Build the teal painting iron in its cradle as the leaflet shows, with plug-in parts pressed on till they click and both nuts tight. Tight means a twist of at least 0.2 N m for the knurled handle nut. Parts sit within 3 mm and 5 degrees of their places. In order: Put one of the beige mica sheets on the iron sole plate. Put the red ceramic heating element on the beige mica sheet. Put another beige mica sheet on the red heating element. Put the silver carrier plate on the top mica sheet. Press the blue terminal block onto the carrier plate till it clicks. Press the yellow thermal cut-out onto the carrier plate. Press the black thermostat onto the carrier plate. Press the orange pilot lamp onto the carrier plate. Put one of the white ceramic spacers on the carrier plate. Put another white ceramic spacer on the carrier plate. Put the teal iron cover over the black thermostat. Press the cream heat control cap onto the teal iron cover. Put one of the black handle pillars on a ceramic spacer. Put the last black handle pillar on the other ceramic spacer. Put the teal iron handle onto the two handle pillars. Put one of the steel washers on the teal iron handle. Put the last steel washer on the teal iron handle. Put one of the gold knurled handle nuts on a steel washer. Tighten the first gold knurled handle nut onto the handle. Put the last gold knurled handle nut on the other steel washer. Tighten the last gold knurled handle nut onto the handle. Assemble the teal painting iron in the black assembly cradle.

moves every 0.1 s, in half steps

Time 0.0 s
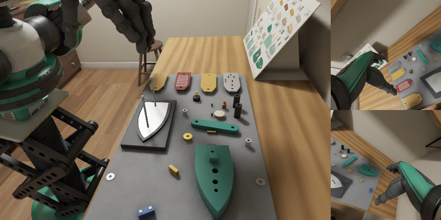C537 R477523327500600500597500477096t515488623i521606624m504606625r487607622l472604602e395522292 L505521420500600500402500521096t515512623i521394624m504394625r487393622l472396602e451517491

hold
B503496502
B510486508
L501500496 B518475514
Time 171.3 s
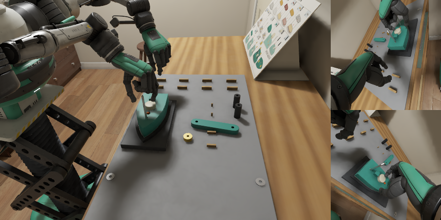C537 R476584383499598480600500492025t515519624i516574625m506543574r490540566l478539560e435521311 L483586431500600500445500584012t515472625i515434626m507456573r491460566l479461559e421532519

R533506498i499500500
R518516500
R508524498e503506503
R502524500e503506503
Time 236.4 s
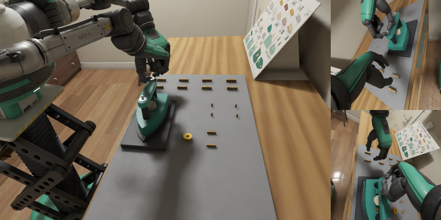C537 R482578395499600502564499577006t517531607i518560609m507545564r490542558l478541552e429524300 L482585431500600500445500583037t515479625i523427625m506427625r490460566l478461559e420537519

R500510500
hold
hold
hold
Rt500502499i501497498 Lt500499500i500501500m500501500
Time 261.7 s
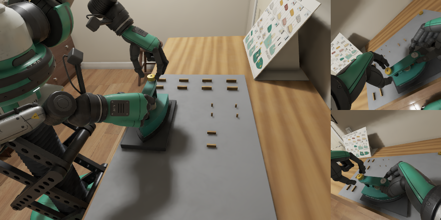C537 R476579369514557581599500483012t515527624i515564625m507545563r490543556l478542551e389540272 L481571396501600499401501511033t515477624i524429625m506430625r490460566l478461559e440488475

L500500498502386500500
L499502496502384501500
L499500496500384500500
L500500498500384500500e529528417
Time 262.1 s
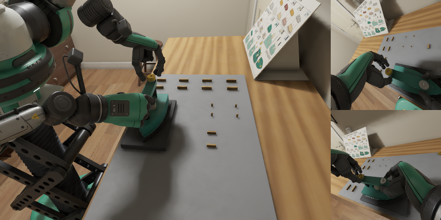C537 R476579369514557581599500483012t515527624i515564625m507545563r490543556l478542551e389540272 L481571396501600499418501442033t515477624i524429625m506430625r490460566l478461559e445489455

L498502500500386502500
L498504500500386502500
L500504500500390502500e512526446
L500502500500398502500e496508450
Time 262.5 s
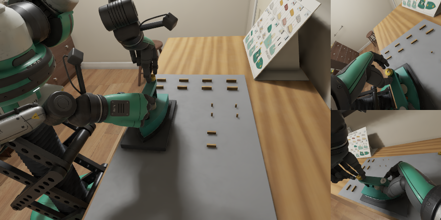C537 R476579369514557581599500483012t515527624i515564625m507545563r490543556l478542551e389540272 L481572396502600500496500400033t515477624i524429625m506430625r490460566l478461559e450495443

L500500500498434500500e489494464
L500498498498474500500
hold
hold
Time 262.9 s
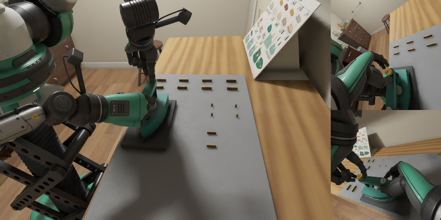C537 R476579369514557581599500483012t515527624i515564625m507545563r490543556l478542551e389540272 L481572396501600500525500403033t515477624i524429625m506430625r490460566l478461559e449494438

L500500502500500500500
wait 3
L502498500t500495500i500504500m500505500
hold
Lt500495500i500504500m500505500
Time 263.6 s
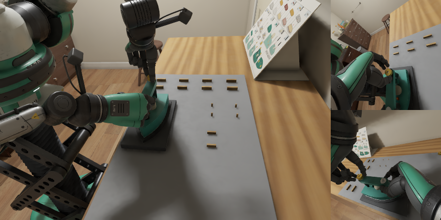C537 R476579369514557581599500483012t515527624i515564625m507545563r490543556l478542551e389540272 L481571396501600500525500403026t515474624i524432625m506433625r490460566l478461559e449494438

Lt500495500i500504500m500505500
L500500500t499500500i500504500m500505500
L500500500500508500500t500501500i500504500m500505500
L500500500502546500500i500505500m500501500
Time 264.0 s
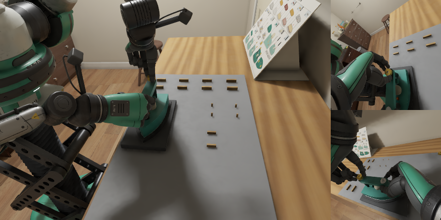C537 R476579369514557581599500483012t515527624i515564625m507545563r490543556l478542551e389540272 L481572396501600500523500403021t515473625i524437625m506438626r490460566l478461559e449494438

L498500500502588500500m500499500
L498500500500610500500
L498498499500614502500t500493499i499502499m500504499e505496573
L498498499500614500500t501488497i498505498m500507498r500500497l501500498e513510589
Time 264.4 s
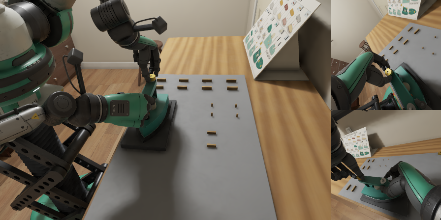C537 R476579369514557581599500483012t515527624i515564625m507545563r490543556l478542551e389540272 L481572396501600500455501411020t515473625i524438626m506438625r490460566l478461559e447491447

L498500500500614500500t501484496i498507498m500508497
L498498500500614500500t501487496i499509497r500500497l501500497
L498498499500614500500r500500497e484506603
L498498499500614500500i499509497r500500497l500500498
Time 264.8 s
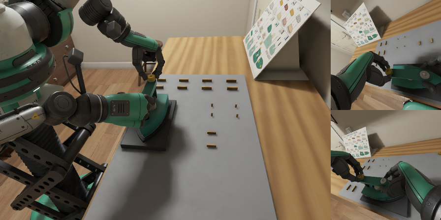C537 R476579369514557581599500483012t515527624i515564625m507545563r490543556l478542551e389540272 L481572396501600501404501472016t516470624i524437625m506440625r490460562l479460556e447493468

L496498499500614500500r500500497l500500498e478534614
L498498500500612500500t500488497r500500497l500500498
L498498500500608500500e478550594
L498498500498600500500r500499498l500499498
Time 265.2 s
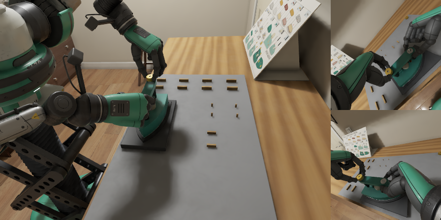C537 R476579369514557581599500483013t515527624i515564625m507545563r490543556l478542551e389540272 L481572396501600501413501550016t516470624i524437625m506440625r490460559l479460554e443501489

L498498500498592500500
L498498500500588502500e507564537
L500498500500588502500r499499499l500499498e521584526
L500500502500588502500e531594509
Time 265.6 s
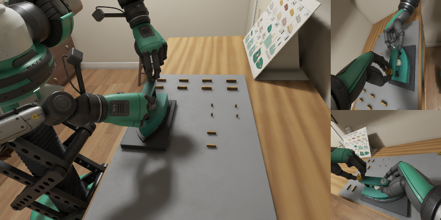C537 R476579369514557581599500483013t515527624i515564625m507545563r490543556l478542551e389540272 L481572396502600501462500592016t515470624i524437625m506440625r490459558l478459552e444514497

L501500504501594504500e536584487
L499500502501606504500r500499499
L498498500501614504500
L498500500501614504500
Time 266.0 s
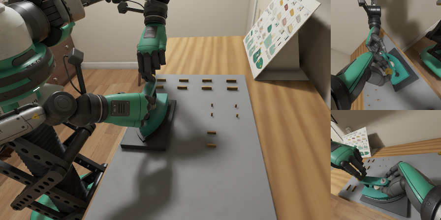C537 R476579369514557581599500483012t515527624i515564625m507545563r490543556l478542551e389540272 L482572396503600500534499594016t515469624i524437626m506439625r490458557l478459551e452528491

L498498500503614503500m499507497r500498499e548514410
L499498502503616503500
L499498502503616503500e534492395
L499498502502614501500t501490497
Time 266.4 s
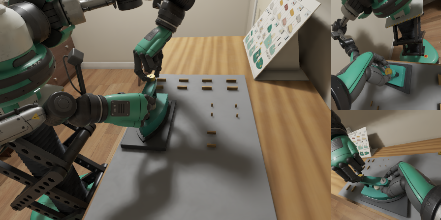C537 R476579369514557581599500483012t515527624i515564625m507545563r490543556l478542551e389540272 L482572396501600500592499539016t515469624i524437625m506439625r490457556l478459551e461530471

L498498500502614500500e516482404
L498500500502614500500t501492498i499508498m500506498e505456410
L500498500504614499500t501493498i499506498m501504498e493432419
L500498502504614499500t501492497e483420432
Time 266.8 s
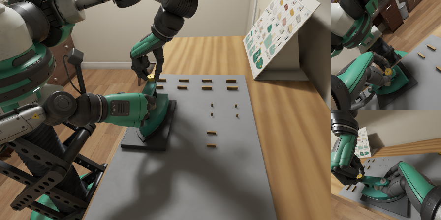C537 R476579369514557581599500483012t515527624i515564625m507545563r490543556l478542551e389540272 L481572396501600499591499460016t514470624i524438625m506440625r490457556l478459551e462521453

L500498502502582500500t501490497i499507498m500505498e484442452
L502498501502538500500t501488497m500506498
Lt502487497i499507498
hold
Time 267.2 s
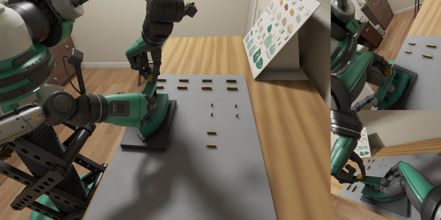C537 R476579369514557581599500483012t515527624i515564625m507545563r490543556l478542551e389540272 L481572396501600501570500429016t514470624i524438625m506440625r490457556l478459551e460514447

Lt502488497
Lt501495499i499503499m500502499
Lt500501500i500499500m499500500
Lt500501500m500499500
Lt500502500i500498500m500498500
Lt500502500i500498500m500498500
Lt500504500i500496500m500496500
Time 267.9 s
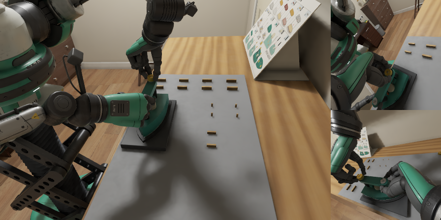C537 R476579369514557581599500483012t515527624i515564625m507545563r490543556l478542551e389540272 L481572396501600501570500429021t514473624i524436625m506437625r490457556l478459551e460514447

Lt501505500i500494500m500491500r500502503l500500503
Lt501503500r500504505l500501503
Lm500495500r500501505l501502506
L498500500500498500500m500499500r500501503l500501504
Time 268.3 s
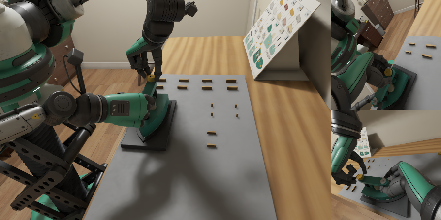C537 R476579369514557581599500483012t515527624i515564625m507545563r490543556l478542551e389540272 L481572396501600501571500429032t515477624i524430625m506429625r490460560l478460554e460514447

L498500500498468500500i500499500r500500502l500500503
Re500502500 L500498500498424500500r500500502l500500502e503504528
L502498501498394500500r500500502
L501496504500386500500r500500502e496498567
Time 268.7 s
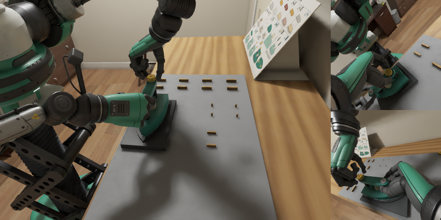C537 R476579369514557581599500483012t515527624i515564625m507545563r490543556l478542551e389540272 L481572396501600500594499467033t515477624i524429625m506429625r490459563l478460558e461515452

L499498504498384500500r500500502l501500501
L499498502498384500500r500500502e489510599
L498498500498384500500r500500502e485524609
L500498502498384499500l500501501
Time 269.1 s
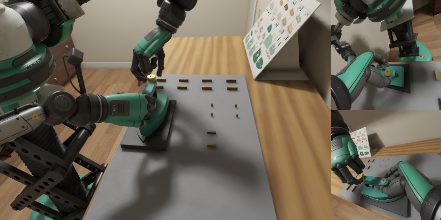C537 R476579369514557581599500483012t515527624i515564625m507545563r490543556l478542551e389540272 L481572396501600501588498547033t515477624i524429625m506429625r490459565l479460559e459517471

L499498502496384499500e457492603
L499496502496386499500
L496498501496386499500e445470577
L496498501498388499500
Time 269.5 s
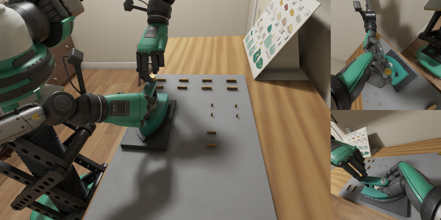C537 R476579369514557581599500483012t515527624i515564625m507545563r490543556l478542551e389540272 L481572396501600501526498597033t515477624i524429625m506429625r490460566l479461560e449513490

L496496499496398499500e446438532
L498498499496412499500
L498498499498418499500e451406477
L498500499500424498500
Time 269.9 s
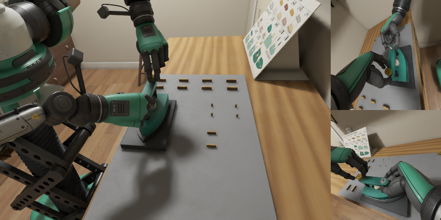C537 R476579369514557581599500483012t515527624i515564625m507545563r490543556l478542551e389540272 L481572396501600500460500592033t515477624i524429625m506429625r490460566l479461560e439499492

L498498500500426498500e454404439
L496500501500428500500e471438447
L498500500500422500500e496472460
L500500500500412500500e523500466
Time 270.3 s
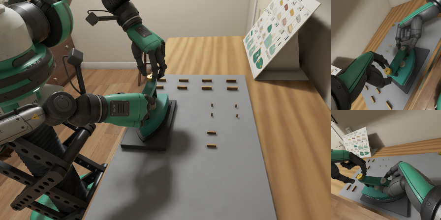C537 R476579369514557581599500483012t515527624i515564625m507545563r490543556l478542551e389540272 L481572396501600500419500558033t515477624i524429625m506429625r490460566l479461560e433485482

L501498498500402498500e543518459
L501500496500394498500e561530444
L501500496500388500500
L500500498500386500500
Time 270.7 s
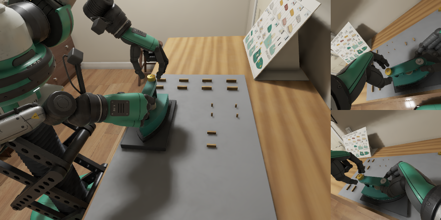C537 R476579369514557581599500483012t515527624i515564625m507545563r490543556l478542551e389540272 L481571396501600499401501488033t515477624i524429625m506429625r490460566l479461560e443489471

L498500499502384500500
L498500499502384500500
L500500498500386502500e532536420
L500502498499386502500
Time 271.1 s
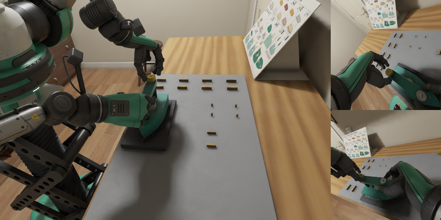C537 R476579369514557581599500483012t515527624i515564625m507545563r490543556l478542551e389540272 L481571396502600500441501419033t515477624i524429625m506429625r490460566l479461560e448491451

L500504500499388502500e518532440
L500502500500398502500
L498502499500408502500e501512454
L500502500500434500500e489494464
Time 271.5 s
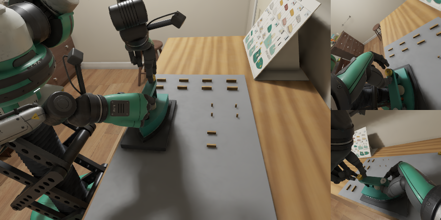C537 R476579369514557581599500483012t515527624i515564625m507545563r490543556l478542551e389540272 L481572396501600500512500401033t515477624i524429625m506429625r490460566l479461560e450496441

L500500500500468500500
L500498500
hold
hold
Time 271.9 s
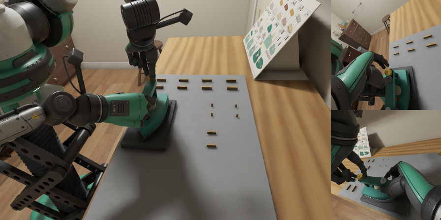C537 R476579369514557581599500483012t515527624i515564625m507545563r490543556l478542551e389540272 L481572396501600501526500403033t515477624i524429625m506429625r490460566l479461560e449495438

Li500501500m500501500
Lt500495500i500505500m500505500
L498498499
Lt500495500i500505500m500505500
Lt500496500i500505500m500505500
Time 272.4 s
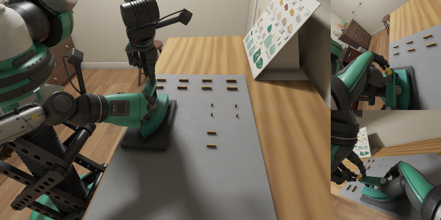C537 R476579369514557581599500483012t515527624i515564625m507545563r490543556l478542551e389540272 L481572395501600501525500403023t515472624i524434625m506434625r490460566l479461560e449495438

Lt500496500i500505500m500505500
L500500500500508500500t500501500i500505500m500505500
L498500500500546500500t500499500i499501500m500501500e487480507
L498500500500586500500t501493498i499503498m500502498r500500499l500500499
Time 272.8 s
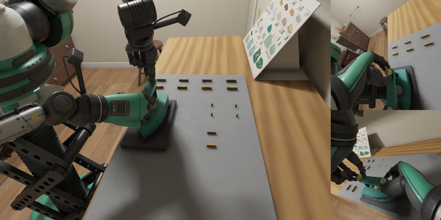C537 R476579369514557581599500483012t515527624i515564625m507545563r490543556l478542551e389540272 L481572396501600500513500401020t515472625i524437626m506438626r490460566l479461560e448494439

L498498500500610502500t501487497i499505498m500504498r500500497l501500497e489474546
L498500500500614502500t501485495i499508497m500506497e508498574
L498498500500614500500t500487496i499509498m500505498r500500497l501499497e512508590
L498498500500614500500i498510497m500505498r500500497l501499497
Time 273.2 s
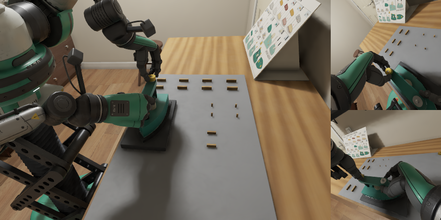C537 R476579369514557581599500483012t515527624i515564625m507545563r490543556l478542551e389540272 L481572396500600500438500422016t515468624i524436625m506439625r490460563l479461557e448492452

L498498500500614500500
L498498499500614500500r500500497l500500498e484506605
L496498501500614500500r500500497l500500498
L496498501500614500500e478532614
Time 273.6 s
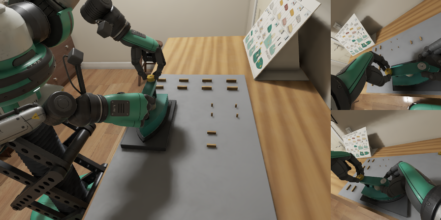C537 R476579369514557581599500483012t515527624i515564625m507545563r490543556l478542551e389540272 L481572396501600501400501493016t515469624i523437625m506439625r490460559l479460554e446494473

L498498500500612500500r500499497l500499498
L498498500498608500500
L498498500498600500500e483550574
L499498502498592500500
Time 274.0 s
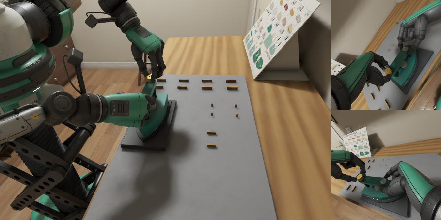C537 R476579369514557581599500483012t515527624i515564625m507545563r490543556l478542551e389540272 L481572396502600501424501565016t514469624i523437625m506438625r491459557l479459552e442504492

L500498500499588502500t502488497r499499499l500499499e505560536
L500498500499586502500e521588526
L500498500500588502500e533600510
L500500502500594502500r500499499
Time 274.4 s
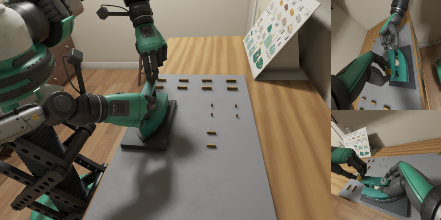C537 R476579369514557581599500483012t515527624i515564625m507545563r490543556l478542551e389540272 L481572396502600501477500597016t514469624i523437625m506438625r490458556l478458551e446520497

L500500502500606502500t501489496
L500498500500614502500t501488496i499510497
L500498500500616502500
L500498500500614502500
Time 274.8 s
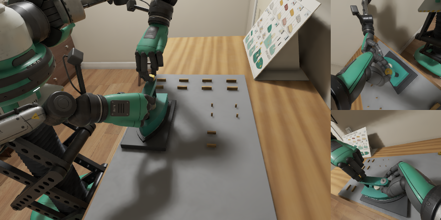C537 R476579369514557581599500483012t515527624i515564625m507545563r490543556l478542551e389540272 L481572396501600500552499585016t514469624i524437625m506438625r490457556l478458551e455529486

L500498500502614500500e542506401
L498498500502614500500t502491498i499508498m500504499e533492399
L498498500502614500500t502492498i499507498m500503499e525488399
L498498500502614500500e516482404
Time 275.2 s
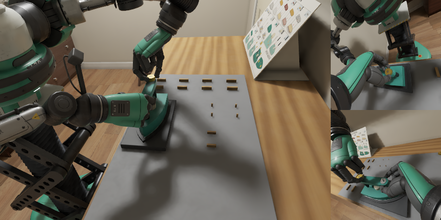C537 R476579369514557581599500483012t515527624i515564625m507545563r490543556l478542551e389540272 L481572396501600499598500520016t514470624i524437625m506439625r490457556l478458551e462529466

L498498500504616499500i499506498e504458408
L498498500503616497500t502490498e493432419
L500498500502612500500e483420432
L500498502502580500500e483442457
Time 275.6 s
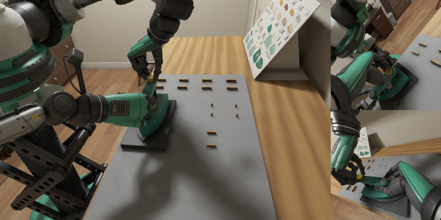C537 R476579369514557581599500483012t515527624i515564625m507545563r490543556l478542551e389540272 L481572395501600500581499442016t515469624i524437625m506439625r490457556l478458551e461517450

L500498502502538500500
hold
hold
Lt501490497
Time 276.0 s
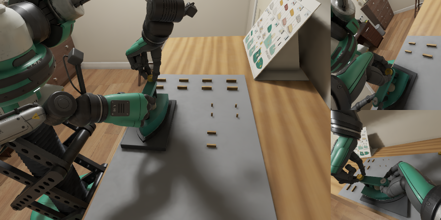C537 R476579369514557581599500483012t515527624i515564625m507545563r490543556l478542551e389540272 L481572395501600500570500429016t515470625i524437625m506439625r490457556l478458551e460514447

Lt500496499i500503500m500501500
Lt500501500i500499500m500499500
Li500499500
Lt500502500i500498500m500498500
Lt501502500i500498500m500498500
Lt501504500i500496500m500496500
Lt500505500i500495500m500493500r500500503l500501504
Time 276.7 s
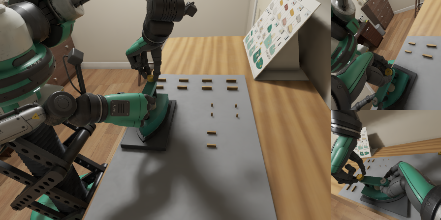C537 R476579369514557581599500483012t515527624i515564625m507545563r490543556l478542551e389540272 L481572396501600500571499429023t515473625i524434626m506436625r490457556l478458551e460514447

Lr500501503l500501503
Lr500502507l501502506
Lr500501504l500500503
Ll500500503
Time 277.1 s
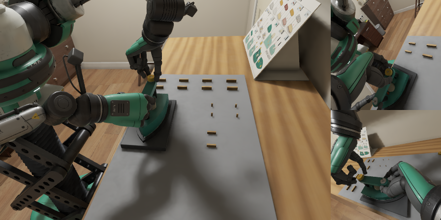C537 R476579369514557581599500483012t515527624i515564625m507545563r490543556l478542551e389540272 L481572396501600500571499429032t515477625i524430626m506430625r490459562l479460556e460514447

L500500500500498500500r500500502l500500502
L500500500500468500500e499498506
L500498500500424500500r500500502
Re500498500 L500496502498394500500r500500502l501500501e502504549
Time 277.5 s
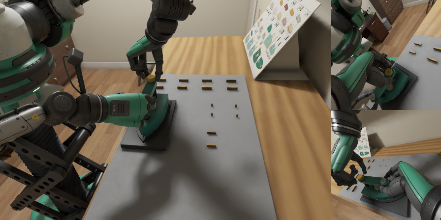C537 R476579369514557581599500483012t515527624i515564625m507545563r490543556l478542551e389540272 L481572395501600501586499449032t515477625i524430626m506430625r490459564l478460558e460515449

L501498504498386500500
L501498504498384500500e491494582
L499498502498384500500r500501501l500501501e489510599
L498498500498384500500e484524611
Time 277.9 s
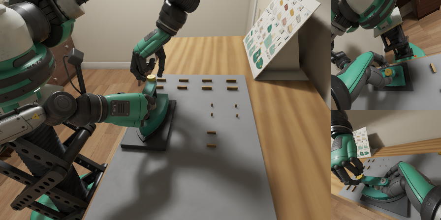C537 R476579369514557581599500483012t515527624i515564625m507545563r490543556l478542551e389540272 L481572396501600501596498528032t515477625i524430626m506430625r490459565l479461559e459515466

L499498502498386500500
L499496502498386499500
L497498503498386499500e448480593
L496498501496386499500e441460578
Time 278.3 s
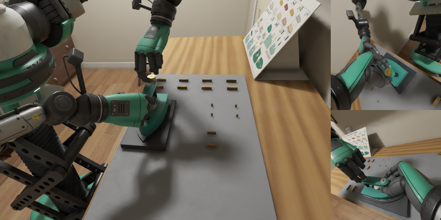C537 R476579369514557581599500483012t515527624i515564625m507545563r490543556l478542551e389540272 L481572396501600502545498589032t515477625i524430626m506430625r490460566l479461560e452515486

L498498500496388499500
L496498499498398499500
L496500499498410499500e452428506
L498498499498420499500
